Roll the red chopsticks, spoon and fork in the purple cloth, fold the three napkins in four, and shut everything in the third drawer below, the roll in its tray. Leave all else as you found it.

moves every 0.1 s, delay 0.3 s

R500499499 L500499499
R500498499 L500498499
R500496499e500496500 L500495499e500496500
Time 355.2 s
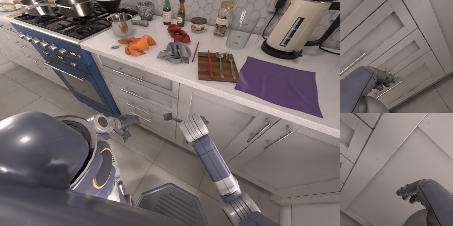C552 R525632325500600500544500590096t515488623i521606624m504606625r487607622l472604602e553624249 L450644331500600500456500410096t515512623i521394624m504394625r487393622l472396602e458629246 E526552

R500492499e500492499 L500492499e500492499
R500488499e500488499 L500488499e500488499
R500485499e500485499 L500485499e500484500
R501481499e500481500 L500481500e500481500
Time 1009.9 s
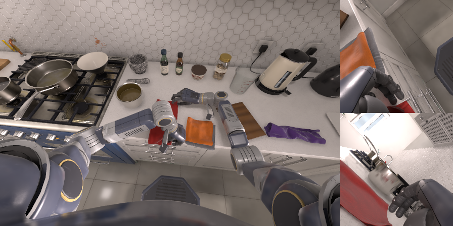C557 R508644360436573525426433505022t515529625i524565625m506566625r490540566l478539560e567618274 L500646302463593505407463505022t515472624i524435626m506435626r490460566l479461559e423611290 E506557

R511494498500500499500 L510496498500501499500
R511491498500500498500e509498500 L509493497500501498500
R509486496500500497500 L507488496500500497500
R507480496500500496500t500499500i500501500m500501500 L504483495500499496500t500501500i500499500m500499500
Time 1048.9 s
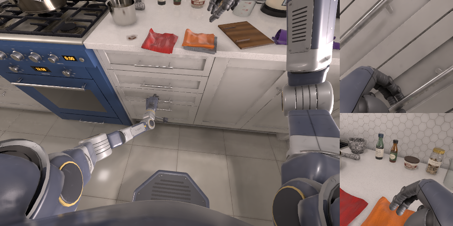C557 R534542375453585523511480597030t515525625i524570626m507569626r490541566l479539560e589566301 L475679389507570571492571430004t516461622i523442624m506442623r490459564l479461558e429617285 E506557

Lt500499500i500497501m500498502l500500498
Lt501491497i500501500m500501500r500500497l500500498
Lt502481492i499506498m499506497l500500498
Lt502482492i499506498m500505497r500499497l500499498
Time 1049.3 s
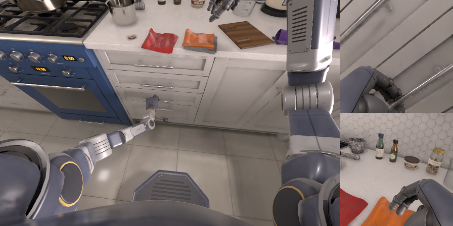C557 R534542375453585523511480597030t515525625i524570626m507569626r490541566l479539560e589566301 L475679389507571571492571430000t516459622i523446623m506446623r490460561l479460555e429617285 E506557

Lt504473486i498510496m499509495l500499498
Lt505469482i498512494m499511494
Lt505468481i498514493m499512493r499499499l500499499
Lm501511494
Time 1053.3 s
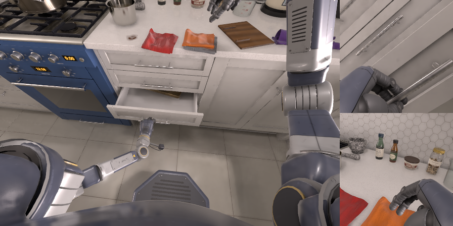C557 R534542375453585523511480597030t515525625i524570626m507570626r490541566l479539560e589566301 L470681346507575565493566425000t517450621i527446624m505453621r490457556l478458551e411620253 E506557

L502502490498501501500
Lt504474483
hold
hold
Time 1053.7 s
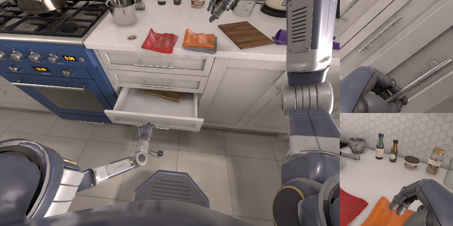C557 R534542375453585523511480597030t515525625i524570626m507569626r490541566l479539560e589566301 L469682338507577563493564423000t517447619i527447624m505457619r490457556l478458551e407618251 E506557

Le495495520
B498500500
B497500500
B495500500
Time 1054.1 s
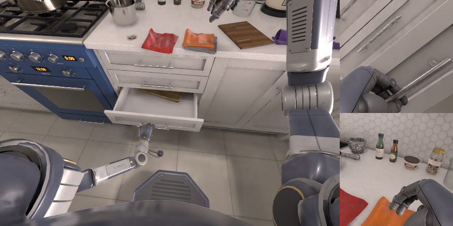C557 R534542375453585523511480597030t515525625i524570626m507569626r490541566l479539560e589566301 L469682338506578563492563423000t517446619i527447624m505457619r490457556l478458551e407618251 E506557

B494500500
B492500500
B491500500
B491500500
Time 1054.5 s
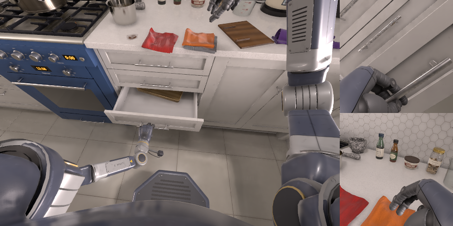C557 R534542375453585523511480597030t515525625i524570626m507569626r490541566l479539560e589566302 L469682338506578562492563423000t517446619i527447624m505457619r490457556l478458551e405616256 E506557

B490500500
B490500500
B490500500
B490500500
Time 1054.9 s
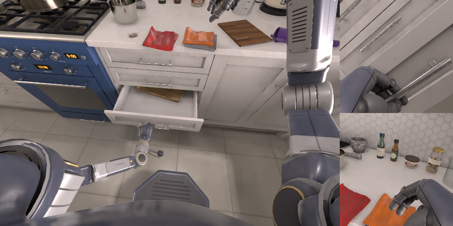C557 R534542375453585523511480597030t515525625i524570626m507569626r490541566l479539560e589566302 L469682338506578562492563423000t517446619i527447624m505457619r490457556l478458551e405616256 E506557

B491500500
B492500500
B492500500
B493500500
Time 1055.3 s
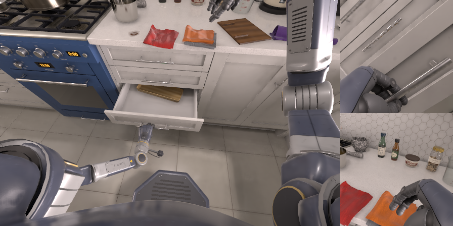C557 R534542375453585523511480597030t515525625i524570626m507569626r490541566l479539560e589566302 L469682338506578562492563423000t517446619i527447624m505457619r490457556l478458551e405616256 E506557

B495500500
B497500500
Li493517492
hold
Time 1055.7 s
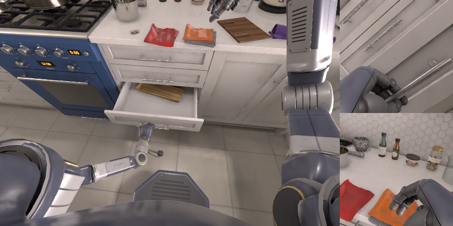C557 R534542375453585523511480597030t515525625i524570626m507569626r490541566l479539560e589566302 L469682338506578562492563423000t517446619i527447624m505457619r490457556l478458551e405616256 E506557

Li494518491 B499500500
Li496520490m500506498 B497500500
Lt505476484i496521490m500505498 B495500500
Li496520490 B494500500
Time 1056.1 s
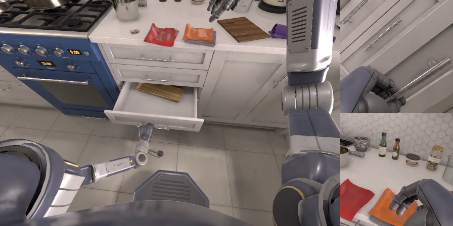C557 R534542375453585523511480597030t515525625i524570626m507569626r490541566l479539560e589566301 L469682338507578562492563423000t515446619i523446625m505458618r490457556l478458551e405616256 E506557

Li495519491 B493500500
B491500500
B490500500
Li494517492 B489500500
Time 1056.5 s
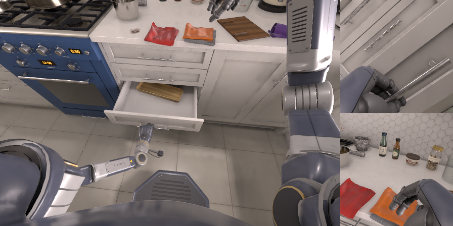C557 R534542375453585523511480597030t515525625i524570626m507569626r490541566l479539560e589566302 L470682338507578562492563423000t515446619i523447624m505458618r490457556l478458551e405616256 E506557

B488500500
B487500500
Li492515493m500506497 B486500500
B485500500
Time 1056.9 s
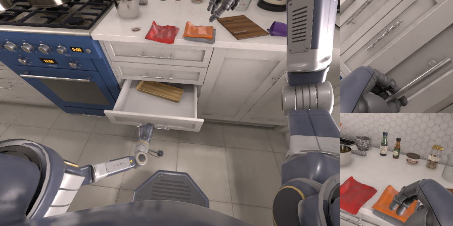C557 R534542375453585523511480597030t515525625i524570626m507569626r490541566l479539560e589566302 L469682338506578562492563422000t516445619i527449624m505458619r490457556l478458551e405616256 E506557

B485500500
B485500500
B484500500
B483500500
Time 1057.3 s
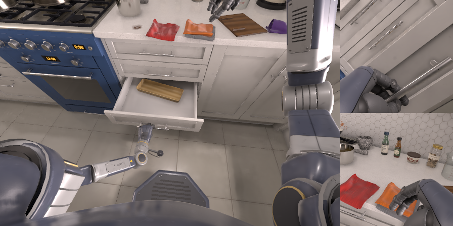C557 R534542375453585523511480597030t515525625i524570626m507569626r490541566l479539560e589566302 L469682338506578562493563422000t517445619i528449624m505458619r490457556l478458551e405616257 E506557

B483500500
B483500500
B483500500
B484500500
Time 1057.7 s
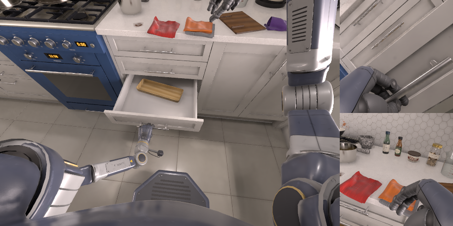C557 R534542375453585523511480597030t515525625i524570626m507569626r490541566l479539560e589566302 L469682338506578562493563422000t517445619i528449624m505458619r490457556l478458551e406616257 E506557

B484500500
B485500500
B485500501
Li492516492m500506496 B486500501
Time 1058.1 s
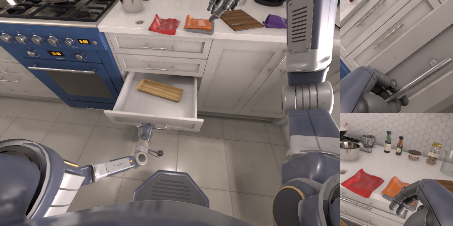C557 R534542375453585523511480597030t515525625i524570626m507569626r490541566l479539560e589566302 L469682338506578562493563422000t517445619i528449624m505458619r490457556l478458551e405616257 E506557

B486500500
B487500500
Li496519490m500505497 B488500500
Lt507477485m500504498 B490500500
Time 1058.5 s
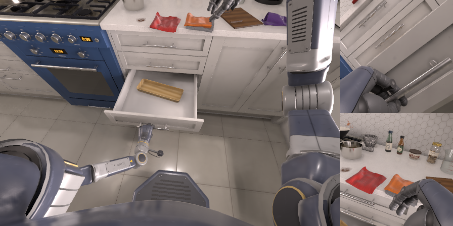C557 R534542375453585523511480597030t515525625i524570626m507569626r490541566l479539560e589566302 L469682338506578562493563422000t516445618i524448624m505458619r490457556l478458551e405616257 E506557

B491500500
Li495517491 B492500500
Li495517492 B494500500
Li495516492 B495500500
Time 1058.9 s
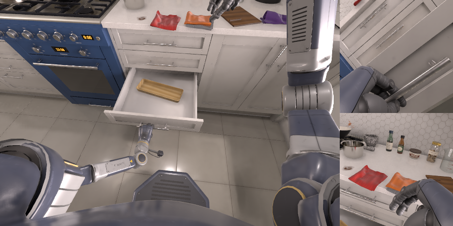C557 R534542375453585523511480597030t515525625i524570626m507569626r490541566l479539560e589566302 L469683338507578562492563422000t515444618i524449624m505459618r490457556l478458551e405616257 E506557

Lm500505497 B496500500
Lt505478486
hold
hold
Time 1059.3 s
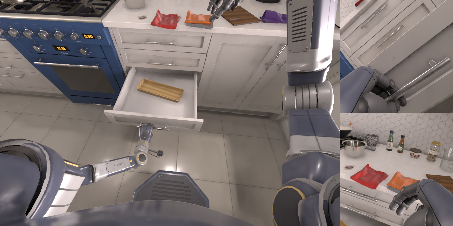C557 R534542375453585523511480597030t515525625i524570626m507569626r490541566l479539560e589566301 L469683338506578562492563422000t515444618i524448624m505458618r490457556l478458551e405616256 E506557

L500499499500500500500
Lm500505498
hold
hold
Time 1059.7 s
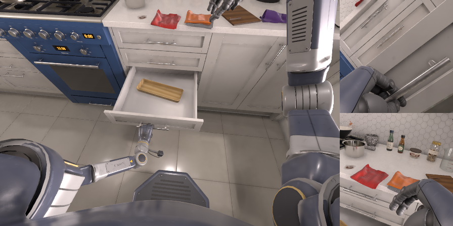C557 R534542375453585523511480597030t515525625i524570626m507569626r490541566l479539560e589566301 L469683338507578562492563422000t515444618i524449624m505459618r490457556l478458551e405616256 E506557

Lt505481488i496515493m500504498
Ri500499500 Lt502492496i498506498m500502499
L500498499499500500500t500501500i500499500m500499500
L500497499t499501499i501499500
L500497499498500501500t499503499i501498500m499497501
Rm500499500 L500496499t499502499i501499501m499498501
L500496499499500500500t498505500i501496501m499494502
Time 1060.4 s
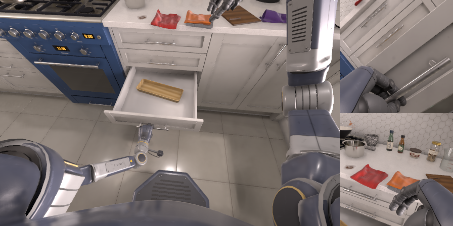C557 R534542375453585523511480597029t515525625i524569625m507569626r490541566l479539560e589566301 L469683338507579561492562422000t515445618i524446624m505458618r490457556l478458551e405616256 E506557

L500496499498500500500t498513503i501494501m499487505r500501502l500501502
L500495498t498523505i501486502m499475508r500501504l500502503
L500496498498500500500t497517505i500496501m500481508l501503504
R500501499 L500497498497500500500t499517504i499493501m501485504r500501506l501501505
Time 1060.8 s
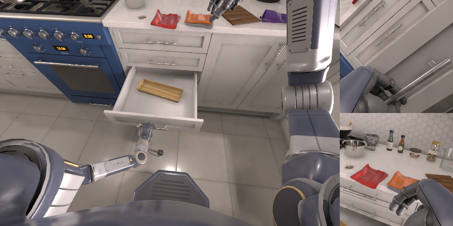C557 R534542375453585523511480597029t515525625i524569625m507569626r490541566l479539560e589566301 L469682338506580560492560420000t515447617i526444625m505458617r490458556l478458551e405616256 E506557

R500502499 L500495497497500500500t500508502i499498500m501496501
R500503498 L499492494496500501500t501508501i499495499m501495500r500501505l500500503
R500505497i500501500m500501500 L499489492494500501500t501504501i499498499m501498500r500500502e488490508
R500506497 L499487491494500501500t501503501i499498499m501497500r500500502l500500501e485484522
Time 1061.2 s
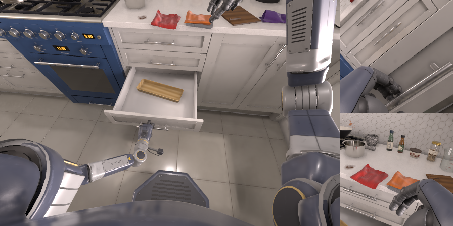C557 R534542375453585523511480597029t515525625i524569625m507569626r490541566l479539560e589566301 L469680337506582557492557418020t514469623i525435627m504435625r490459562l479461557e403615256 E506557

R500507497t500498500i500502500m500502500 L499485492494500501500t501503501i499497500m501497500e486485518
R499511496 L499483492493501500500l501500501e487487507
R498516494499501499500t500497500i500502500m500503500 L500480492493501498500t500503500i500497500m500497500e487486503
R497525492498501497500 L500473494492503497500m500498500e484482504
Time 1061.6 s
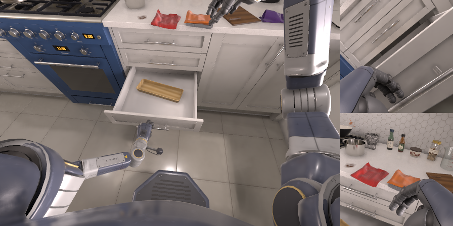C557 R534545374453585523511480597030t515525625i524570626m507569626r490541566l479539560e589568301 L469676334505587550491550414029t515475624i524432626m506431625r490460566l478461559e399611259 E506557

R495533490498501496500t500497500i500503500m500503500 L501467497492504495500t500503500i500497500m500497500e481478506
R493539488497502495500 L502464498492505494500
R493541487497502495500t500497500i500503500m500502500 L503463499491506493500t500503500i500497500m500498500
R493541487497502495500 L503462500491506493500
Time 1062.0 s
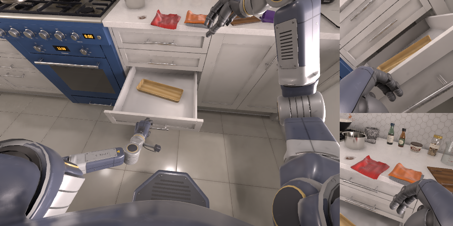C557 R533554372455587522511481598035t515522625i524572626m507572626r490541566l479539560e590573299 L469666331509592539490540409035t515478624i524428626m506428625r490460566l479461560e392604262 E506557

R493539488497501495500t500498500i500502500m500502500e500519490 L504462502492505494500t500502500i500498500m500498500
R493535488497501496500e501516490 L506463509493504496500
R493532489497501497500t500498500i500502500m500502500 L508465517494502497500t500502500i500498500m500498500
R494529489498502497500 L510466523495501498500e503462539
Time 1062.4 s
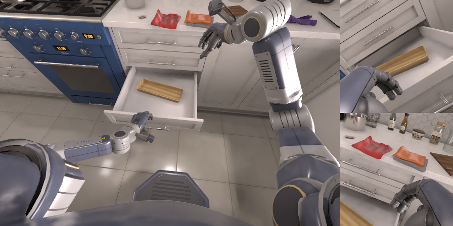C557 R530572367462591519513484598041t515519625i524575626m507575626r490541566l479539560e590583295 L471650330521594526485529405041t515481624i524425626m506425625r490460566l479461560e384591267 E506557

R494527490498502497500t500498500i500502500m500502500 L510466527495500498500t500502500i500498500m500498500e507458539
R494526490498501498500m500501499 L510466528495500499500
R494526489498501498500t501498500i500502500m500502499 L511466528495500499500t501502500i500498500m500498500
R494526489498501497500 L511466528495500499500
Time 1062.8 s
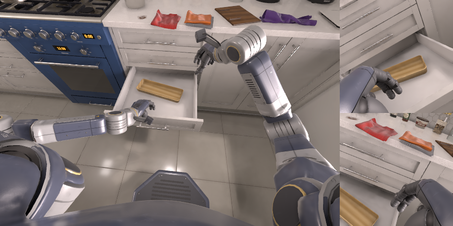C557 R527586362467593517515487598045t514517625i524577626m507577626r490541566l479539560e589591291 L474635338526595517483521404045t514483624i524423626m506423626r490460566l479461560e383575280 E506557

R494525490498501497500 L511466527495500499500t500502500e515456521
R493524490499501498500t500499500 L510467526496500499500e517457517
R494523490499501498500 L510469524496500498500t500501500e517464513
R496517492499501498500 L508476518e512475508
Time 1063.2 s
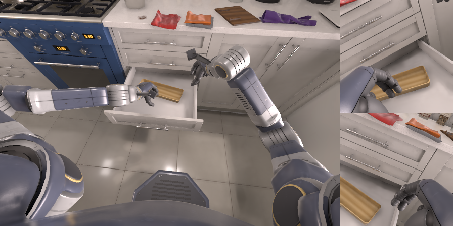C557 R524598358471595514516490598049t515515625i524579626m507579625r490541566l479539560e588597287 L479620350527596509483514402049t515485624i524421626m506421626r490460566l479461560e388556294 E506557

R497511495 L505486511498500499500
L502493505
R500501499
hold
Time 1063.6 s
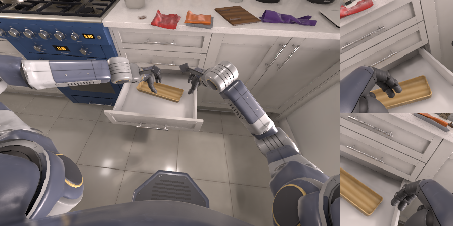C557 R522607354474596513517491598049t515515625i524579626m507579625r490541566l479539560e586602283 L483609360528596504483509402050t515486624i524421626m506421626r490460566l479461560e394540300 E506557

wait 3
L500500499
L500501499
hold
hold
